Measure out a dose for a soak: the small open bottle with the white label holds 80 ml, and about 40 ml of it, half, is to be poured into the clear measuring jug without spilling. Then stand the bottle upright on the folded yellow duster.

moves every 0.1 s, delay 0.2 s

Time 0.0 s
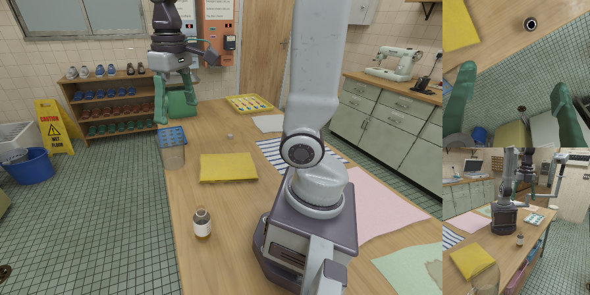C534 R477551357500600499456499410100

hold
R500502499500499499500
R500505498500498498500
R500510496501496495500
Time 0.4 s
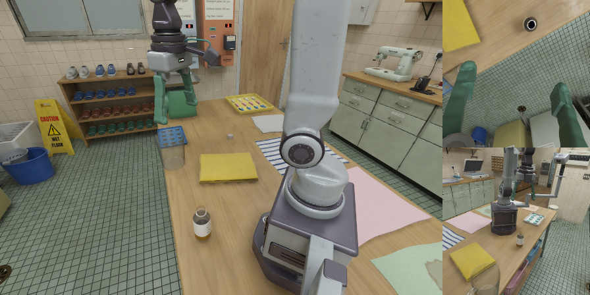C534 R477551357500600499456499410100

R500515494502493491500
R500520492502491488500
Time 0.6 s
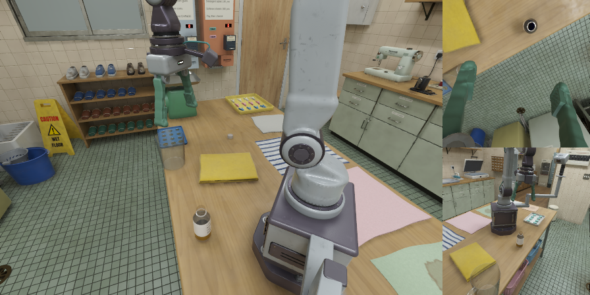C534 R477553356502600500458501409100

R500524491502490487500
R500526490502489486500
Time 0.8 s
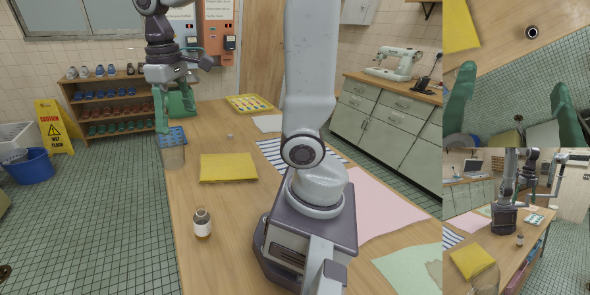C534 R477557355510599502463505407100

R501527490502488486500
R500526490501489486500
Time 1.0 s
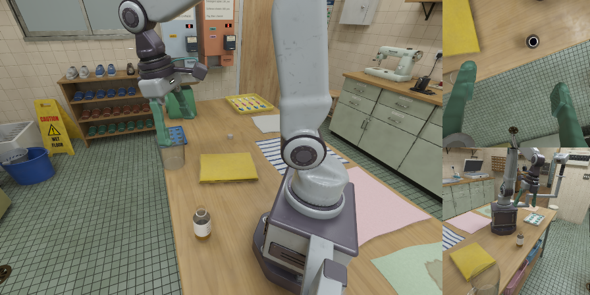C534 R477562353520598505472510405100

R500526489501489486500
R500525490502488486500
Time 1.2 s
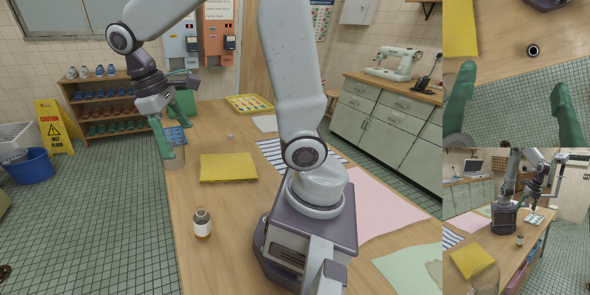C534 R477568350530595508482514403100

R500525490502488486500
R500526490502489486500
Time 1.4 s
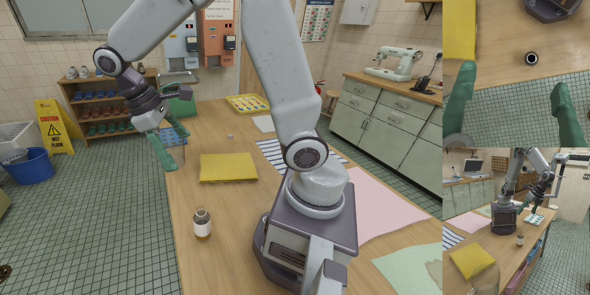C534 R477574348539591512492517402100

R500526490502489486500
R499525491502489486500
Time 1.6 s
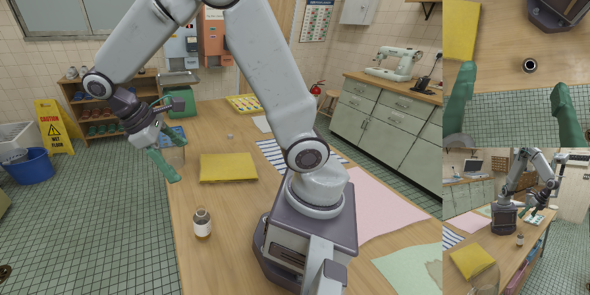C534 R477579346548586518503519402100

R499525491502489486500
R499526490502489486500
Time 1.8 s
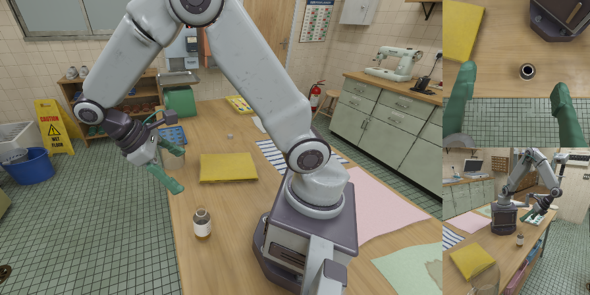C534 R477585344555580524513520403100

R499525490502488486500
R499525490502488486500
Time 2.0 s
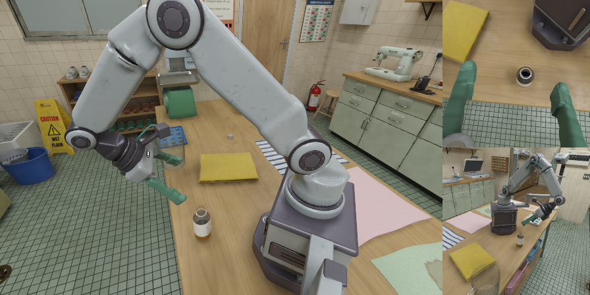C534 R477590342561573530523520405100

R499525491502489486500
R499525491502489486500
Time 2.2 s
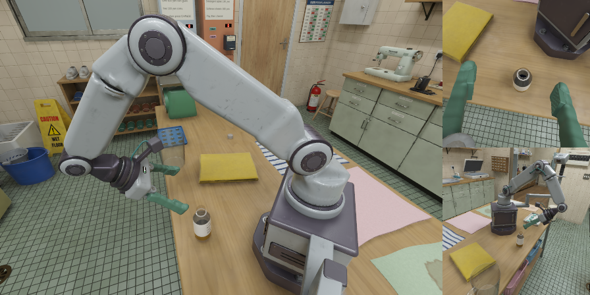C534 R477596340566565537534518408100

R499525491502489486500
R499525490502489487500
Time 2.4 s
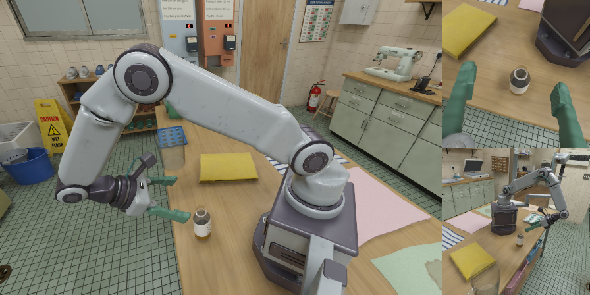C534 R477601338569557544544515411100

R499525490502489487500
R499524491501489487500
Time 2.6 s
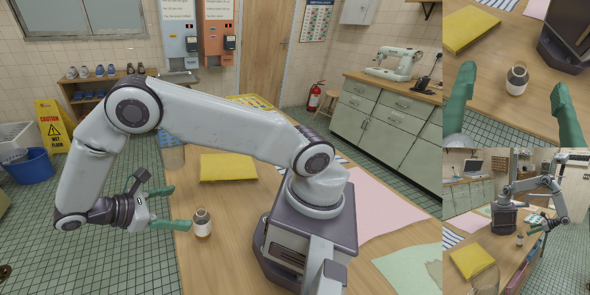C534 R477607336571549551552511416100

R499521492501490488500
R499515494501493491500
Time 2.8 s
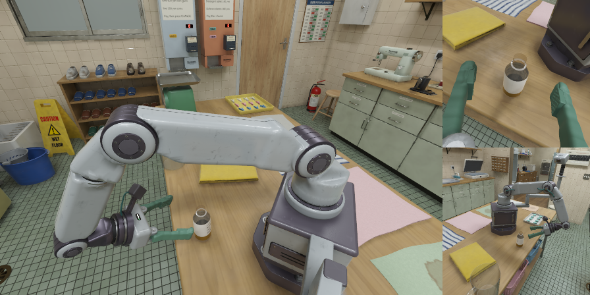C534 R476612333571540558560507421100

R499510497501496495500
R499506498500498498500
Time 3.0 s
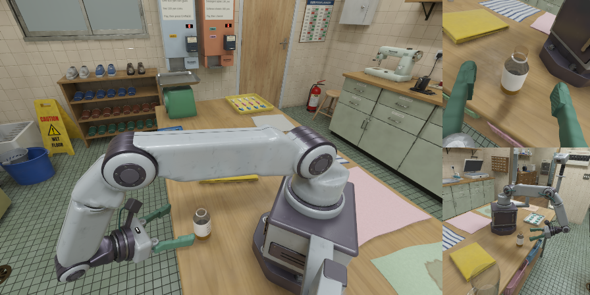C534 R476617332570534563566502425100

R500502499500499499500
R500500500
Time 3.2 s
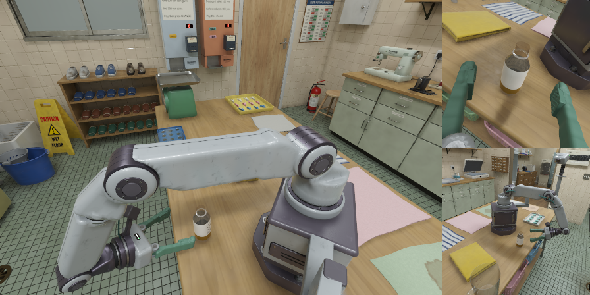C534 R476619331570531565568501427100

hold
hold
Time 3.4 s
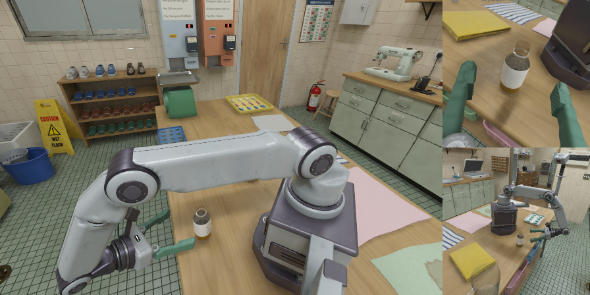C534 R476619331569531565569500427100

R502502502
R506506504
R512512510
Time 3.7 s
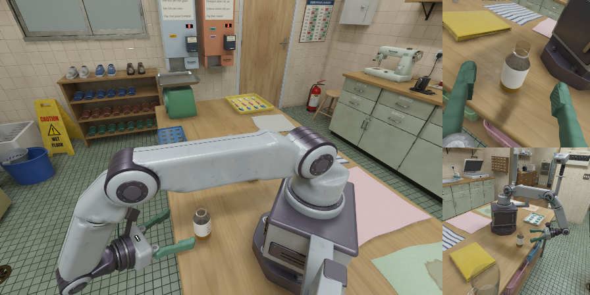C534 R476619331569531565568500427100

R518518516500500500485
R522519520
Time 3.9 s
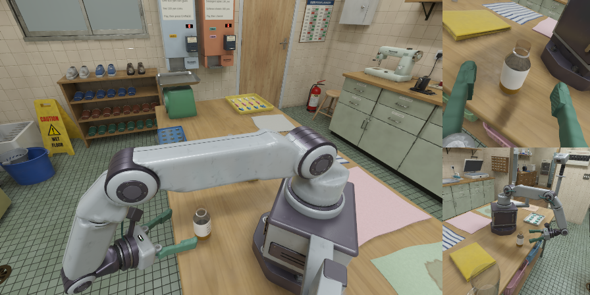C534 R478621332569531565568500427100

R523517521499500500479
R520513518
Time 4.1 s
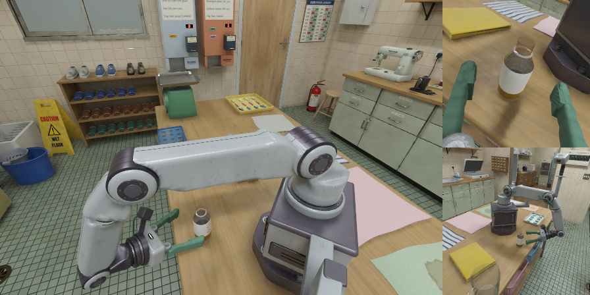C534 R482625336569530565568500427096

R516508514
R511505510
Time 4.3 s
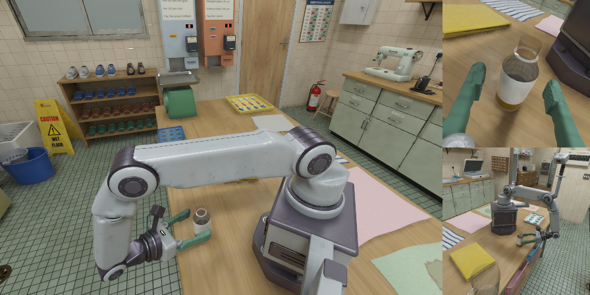C534 R487628341570531565568500427079

R506502505
R502501502
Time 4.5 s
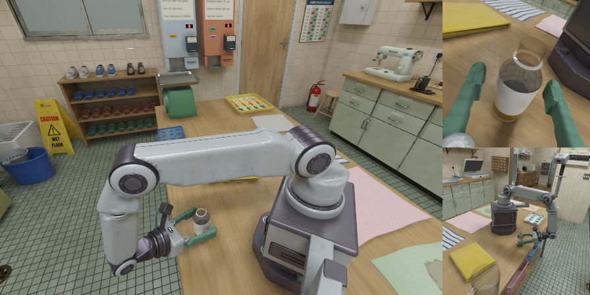C534 R490630344570531565568500427079

hold
hold
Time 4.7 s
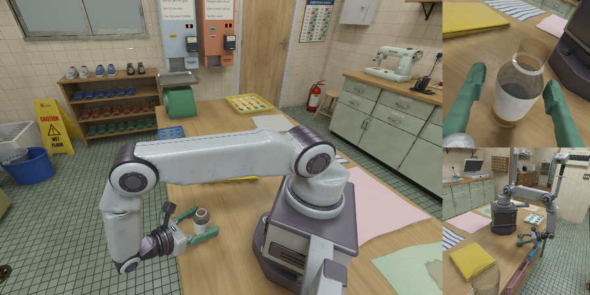C534 R491630345569531565568500427079

R500500500500500500460
R500500500500500500460
R500500500500500500460
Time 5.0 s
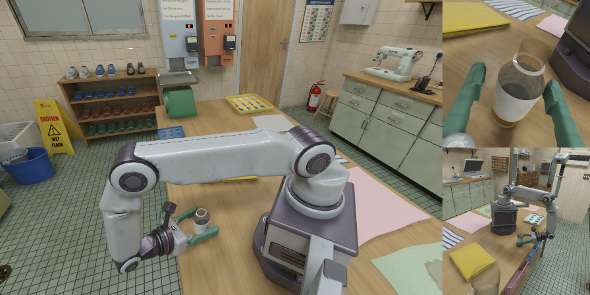C534 R491630345569531565568500427079

R500500500500500500460
R500500500500500500460
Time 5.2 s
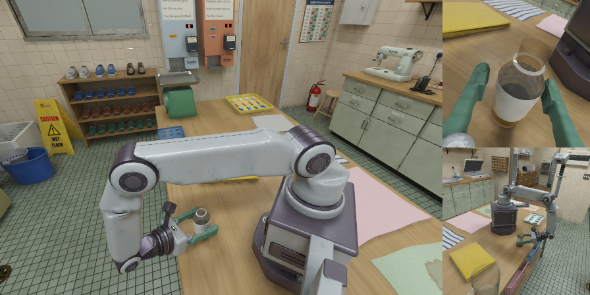C534 R491630345569531565568500427062

R500500500500500500490
R500500500500500500490
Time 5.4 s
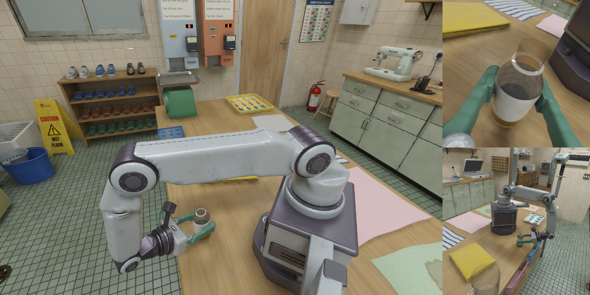C534 R491630345569531565568500427044

R500500500500500500490
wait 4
R500494501
R499487502500499499500
R498478507497497497500
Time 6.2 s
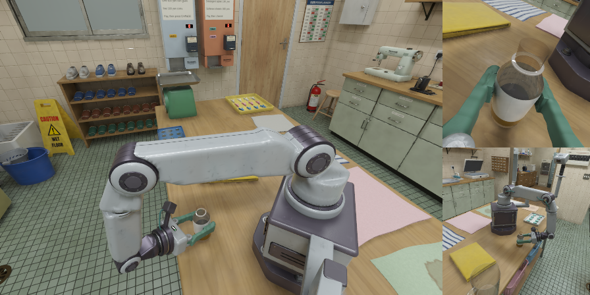C534 R491630345569531565568500427044

R496471514494495494500
R494468522492493491500
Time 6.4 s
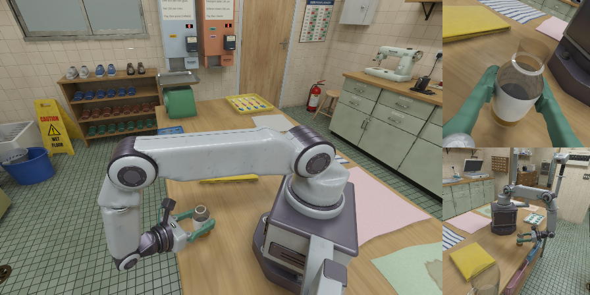C534 R491626346569531566569499428044

R492468529492492489500
R490470535491491489500
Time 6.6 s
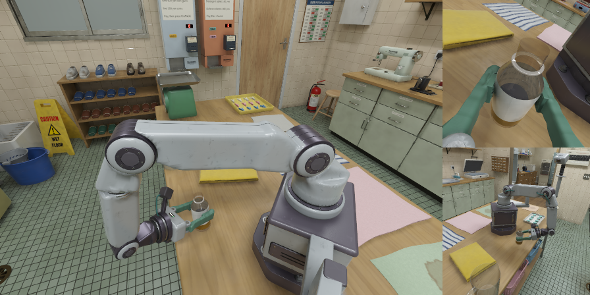C534 R490620349568531567572491431044

R488472539491491489500
R488475541492491489500
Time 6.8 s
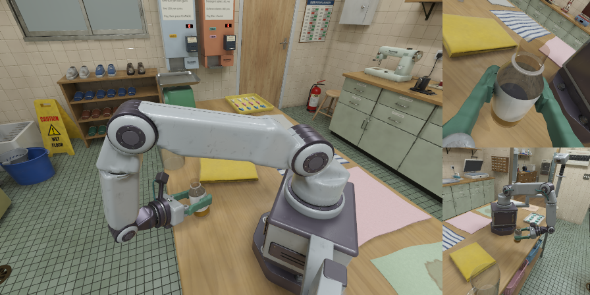C534 R488613356566530569575480437044

R488476544493491488500
R487479545494492488500
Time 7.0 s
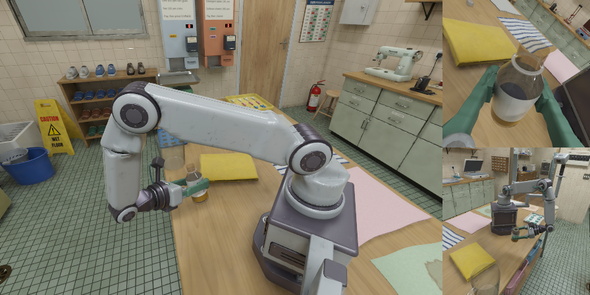C534 R485607365564530571577470443044

R486480546494492489500
R486482547494491489500
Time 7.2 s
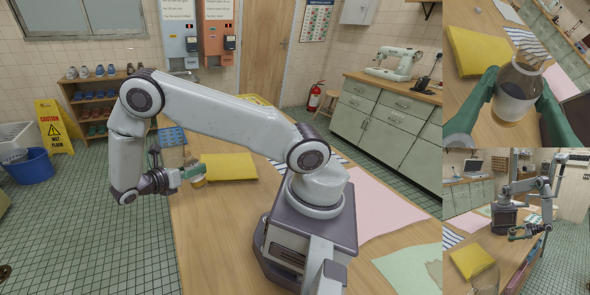C534 R483602375562528573577460450044

R486484548494491489500
R486486548495492489500
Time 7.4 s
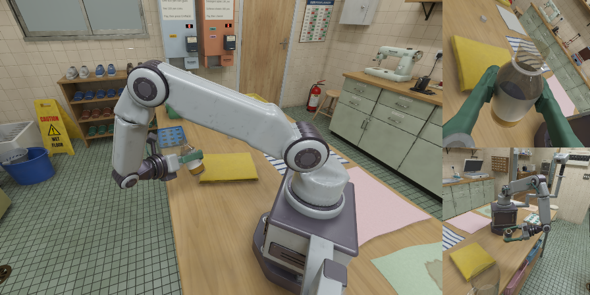C534 R480598385560527575576451457044

R486487548495492488500
R486489548495491487500
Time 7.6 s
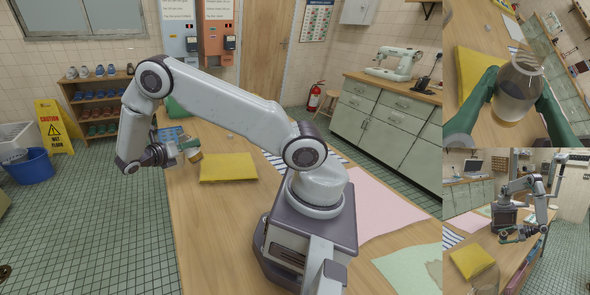C534 R477594396558526577574443464044

R486491547495491488500
R487493543496492489500
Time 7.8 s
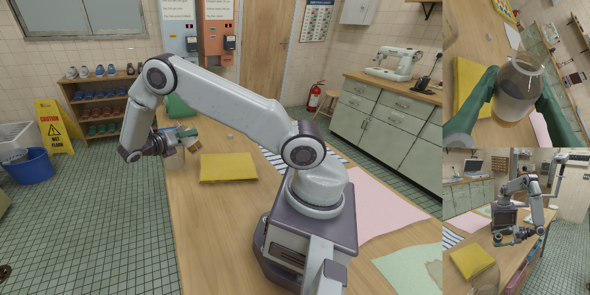C534 R474592406556524579570435470044

R488495538497493491500
R491498527
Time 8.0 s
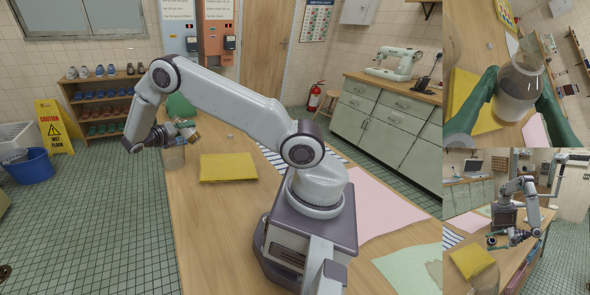C534 R471590416553522582565428477044

R494500516500498498500
R497500508
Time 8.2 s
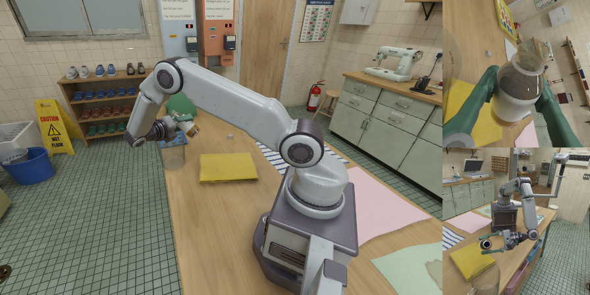C534 R469589424551520584562424481044

hold
hold
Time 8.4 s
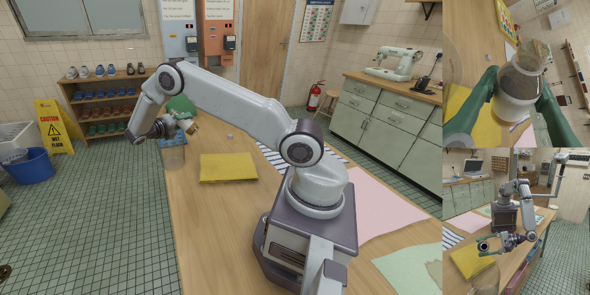C534 R468589427551520584561423481044

hold
hold
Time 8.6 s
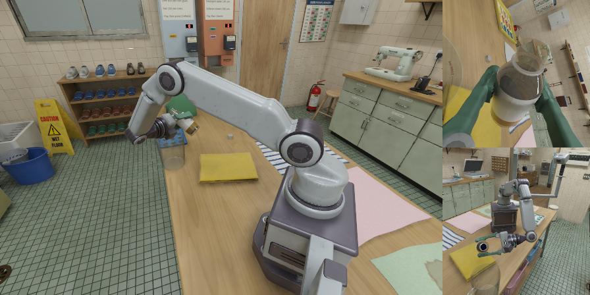C534 R468589427550519584561423481044

hold
R499501499
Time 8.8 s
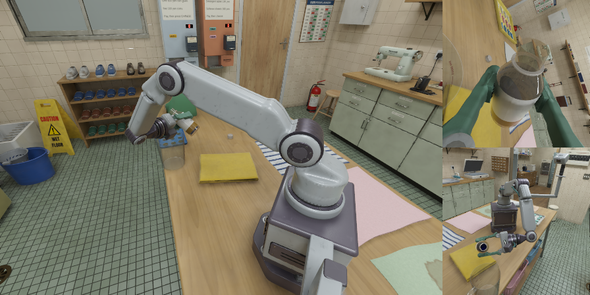C534 R468589427550519584561423481044

hold
hold
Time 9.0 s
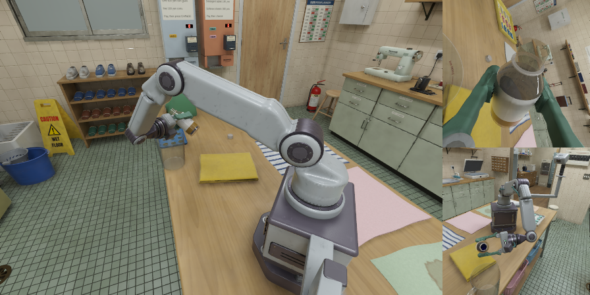C534 R468589427550520584561423481044

hold
R500500500499500498500
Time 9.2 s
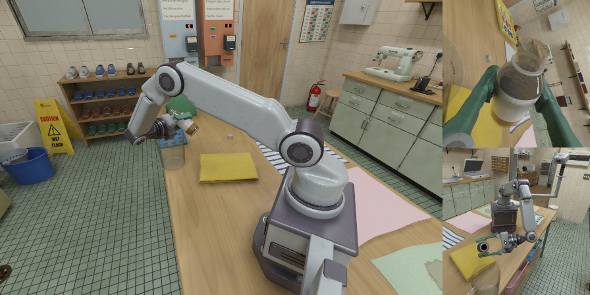C534 R467589427550520584561423481044

R500500500498500495500
R499501501497500490500
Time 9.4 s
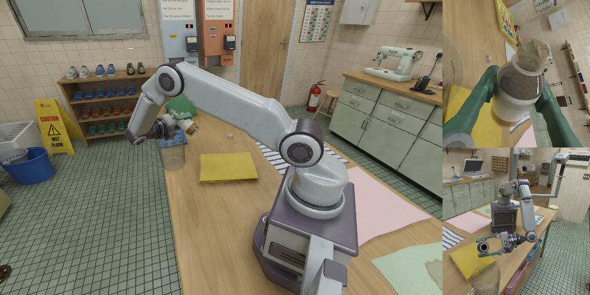C534 R467589427550520584561423481044

R498502502496500485500
R497504502495500483500
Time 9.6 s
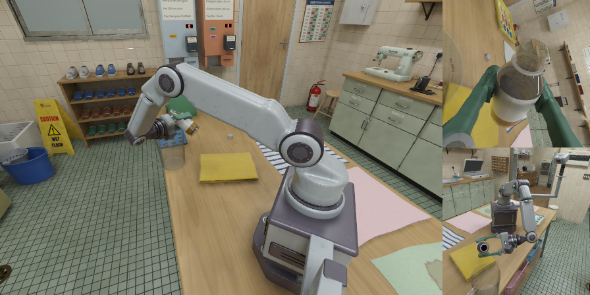C534 R467589427551519584557420483044

R497505503495500483500
R496506503495499482500
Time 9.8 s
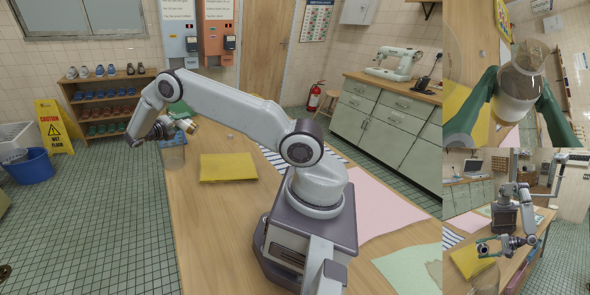C534 R467590427554515583547413486044

R496505503495499482500
R497504502495500483500
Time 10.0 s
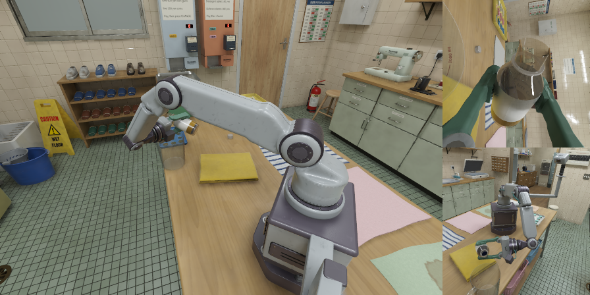C534 R466591428555511583535407489044

R498502501495500484500
R499501500495500485500
